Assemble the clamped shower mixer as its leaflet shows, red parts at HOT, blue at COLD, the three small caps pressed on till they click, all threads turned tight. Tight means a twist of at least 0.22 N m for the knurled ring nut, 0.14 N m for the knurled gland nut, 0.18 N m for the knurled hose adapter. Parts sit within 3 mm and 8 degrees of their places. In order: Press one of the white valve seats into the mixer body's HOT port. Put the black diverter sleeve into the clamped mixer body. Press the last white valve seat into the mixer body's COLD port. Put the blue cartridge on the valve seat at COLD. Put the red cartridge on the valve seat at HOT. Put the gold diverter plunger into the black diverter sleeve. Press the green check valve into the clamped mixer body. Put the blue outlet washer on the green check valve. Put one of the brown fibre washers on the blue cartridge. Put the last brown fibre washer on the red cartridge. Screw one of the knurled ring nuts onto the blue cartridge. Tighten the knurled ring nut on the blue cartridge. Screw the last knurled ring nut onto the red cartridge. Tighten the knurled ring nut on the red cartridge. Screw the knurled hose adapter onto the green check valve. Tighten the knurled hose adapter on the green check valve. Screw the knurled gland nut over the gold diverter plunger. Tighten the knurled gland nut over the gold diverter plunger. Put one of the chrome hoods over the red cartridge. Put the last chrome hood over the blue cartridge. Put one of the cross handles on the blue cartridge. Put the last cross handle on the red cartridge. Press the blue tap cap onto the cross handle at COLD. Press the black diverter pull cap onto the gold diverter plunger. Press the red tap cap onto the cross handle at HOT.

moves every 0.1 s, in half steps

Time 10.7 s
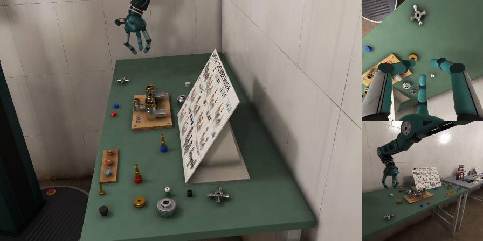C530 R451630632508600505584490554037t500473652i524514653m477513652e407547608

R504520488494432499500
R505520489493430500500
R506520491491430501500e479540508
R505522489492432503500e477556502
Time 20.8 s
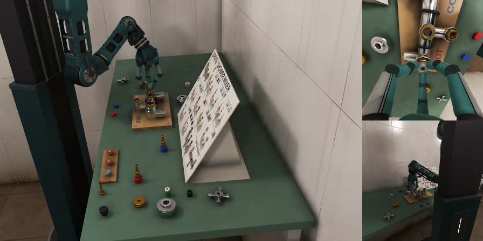C530 R463651586501600502405500532017t500484652i514508652m485509651e410618540

R500506500
hold
hold
Rt500504499i495498498m505497498
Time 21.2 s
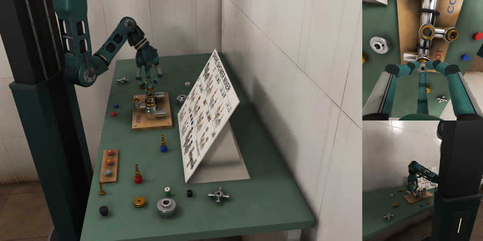C530 R463651586501600502405500532017t500484652i514508652m484509652e410618540

R500500500t500499500i499500500m501500500
Ri501500500m499500500
Rt500498500i502501500m499501500
Rt500498500i502501500m499501500
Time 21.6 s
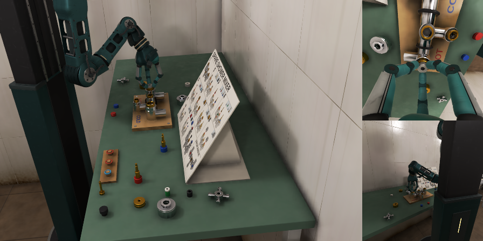C530 R463651586501600503405500532021t500482652i516509652m482510652e410618540

Rt500497500i503502500m498501500
Rt500495500i504503500m497502500
hold
Rt500497500i503502501
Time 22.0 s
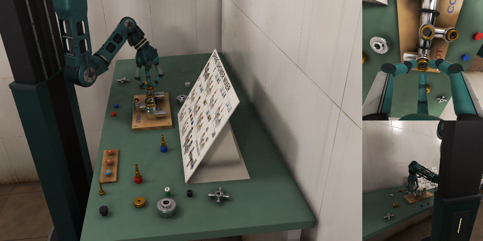C530 R463651586501600503405500532030t500476652i520511652m480512652e410618540

hold
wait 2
R500482497500502500500
R503466490500506500500
R510468469498516501500
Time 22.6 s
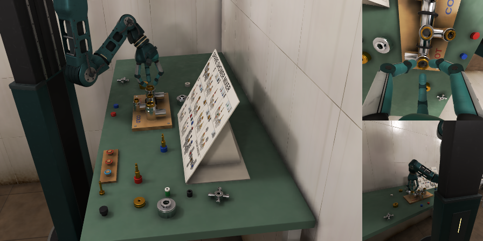C530 R463648585501600503406500534031t500476652i521512653m479512652e410618541

R516478442497526502500
R521488419498538504500
R525496404496548505500
R526500395496552505500
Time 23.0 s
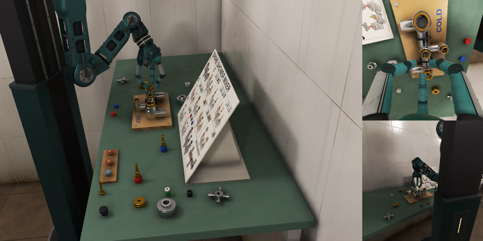C530 R467645569498600501418498557031t500476652i521512653m479512652e408618542

R526500395496554505500
R522500393497554502500
R523502391497554502500
R524502385497552502500
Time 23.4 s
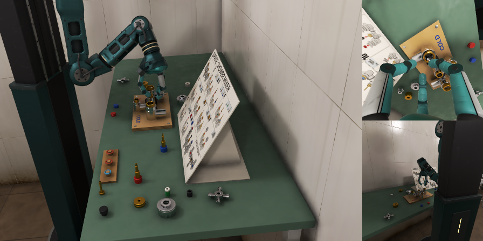C530 R472645546496600502447496585031t500476652i521512653m479512652e409618545

R525504379497552502500
R525506377498548501500
R525508377497542500500
R524508375497534500500
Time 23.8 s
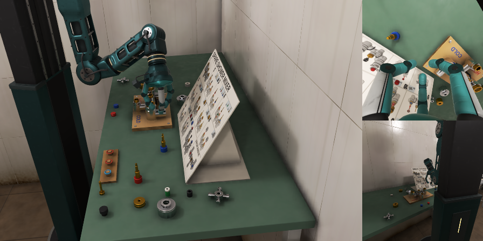C530 R477646520496600504480495598031t500476652i521512653m479512652e419618546

R524510375496528498500
R526512374496524498500
R527512375498520497500
R527514375498514497500
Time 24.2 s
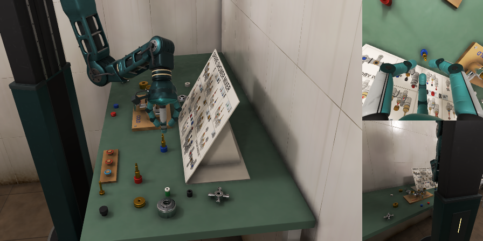C530 R482648493498600505499495600031t500476652i521512653m479512652e431616537

R527514375496510498500
R528514377495508496500
R531516378495506496500
R536518379
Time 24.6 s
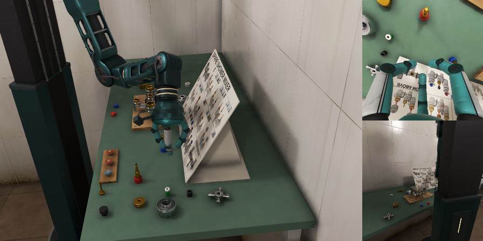C530 R488652466499600504505497600031t500476652i521512653m479512652e441610524

R542518382496498498500
R549518399495492496500
R549518421493488497500
R541524451494490499500
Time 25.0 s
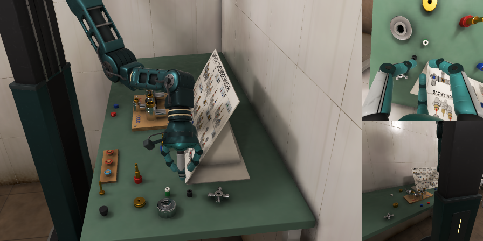C530 R497656444500600502501498600031t500476652i521512653m479512652e451600509

R528528478
R515520494497496500500
hold
hold
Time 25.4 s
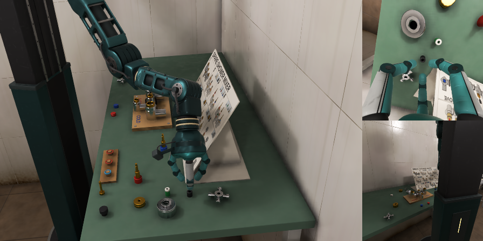C530 R501660441500600500498500600031t500476652i521512653m479512652e455596506

hold
hold
hold
R502500499
hold
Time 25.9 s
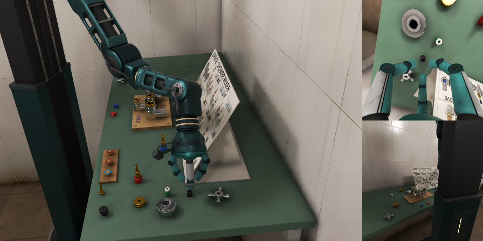C530 R501660441500600500498500600031t500476652i521512653m479512652e455596506

hold
hold
R498514501
R494528502499500498500
R494538502
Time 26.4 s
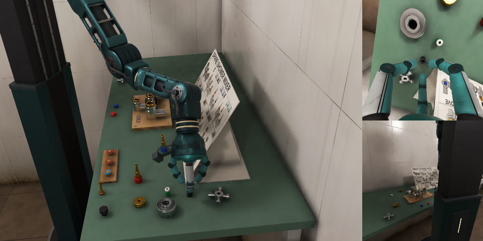C530 R501663441500600500498500600031t500476652i521512653m479512652e454596506

R497540500
R500532500
R500520500
R500508500
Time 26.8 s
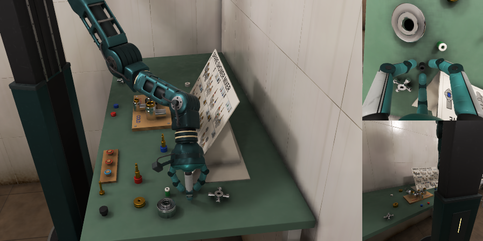C530 R500670441500600500498500600031t500476652i521512653m479512652e455595505

hold
R500500500
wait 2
Rt500503500i497498500m502499500
Rt500505500i495497500m504498500
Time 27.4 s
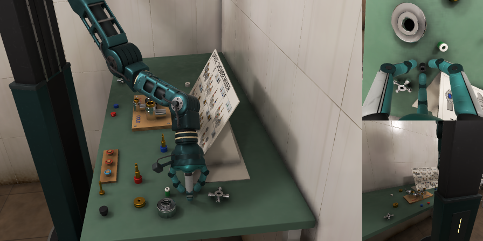C530 R500670441501600500498500600029t500477652i520511653m480512652e455595505

Rt500505500
Rt500505500i495497500m504498500
Rt500505500i495497500m504498500
Rt500505500i495497500m504498500
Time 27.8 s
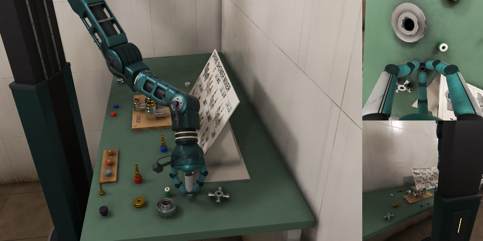C530 R500670441501600500498500600017t500484652i514508653m484509652e455595505

Rt500505500i495497499m504498500
Rt500505500i495497499m504498500
Rt500502499i497498498m502499499
Rt500504497i493496496m507496496
